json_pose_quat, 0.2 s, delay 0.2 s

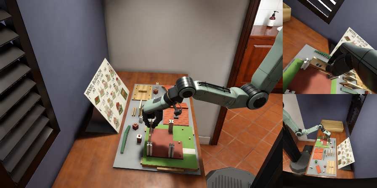R 606 247 152, 5 -1 -100, 100 7 5, 0, tips 19 46 148, 22 65 150, 8 54 75, -14 51 67. Base. Camera 419 915 809, 27 -78 -57, -95 -32 -1
{"arm": {"position": [0.606, 0.247, 0.152], "rotation": [0.021, 0.683, 0.730, 0.015], "gripper": 0.000, "thumb": [0.019, 0.046, 0.148], "index": [0.022, 0.065, 0.150], "middle": [0.008, 0.054, 0.075], "ring": [-0.014, 0.051, 0.067]}, "base": [0.000, 0.000, 0.000]}

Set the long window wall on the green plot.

{"arm": {"position": [0.606, 0.247, 0.120], "rotation": [0.022, 0.683, 0.730, 0.016], "thumb": [0.021, 0.059, 0.144], "index": [0.025, 0.052, 0.144]}}
